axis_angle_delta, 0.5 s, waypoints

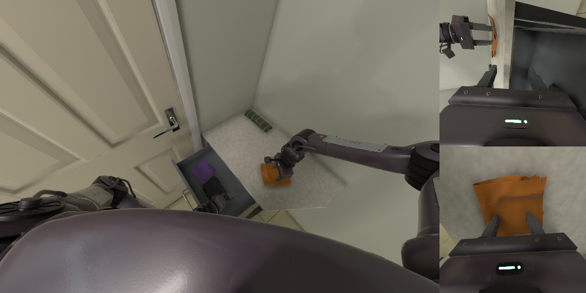R 460 -237 815, 0 0 -100, 98 22 0, 57. L 321 -32 798, 66 -67 -35, -24 25 -94, 69. Base. Head 9 57. Camera 124 10 1530, 53 8 -84, 15 -99 0

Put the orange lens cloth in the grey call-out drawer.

right position: -0.9 3.8 -0.1; rotation: 0.00 0.02 1.00 15.0
left position: 0.0 0.0 0.0
base: 0.0 0.0 0.0
